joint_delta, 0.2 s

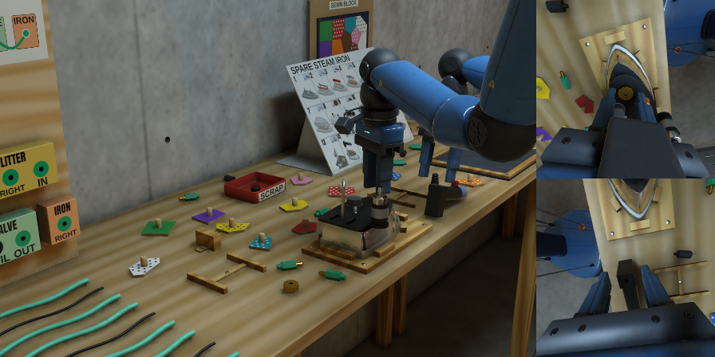R joints -12 8 92 16 -99 94, 465 -76 95, -5 26 -96, 98 17 0, 48. L joints -17 9 94 0 -103 -89, 476 98 111, 0 0 -100, -96 27 0, 32. Torso joints 845. Base. Camera -308 1007 536, 73 -60 -33, -64 -77 -2

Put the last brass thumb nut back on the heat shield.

R499500500500500501500 L529501527500471559500 B500500500
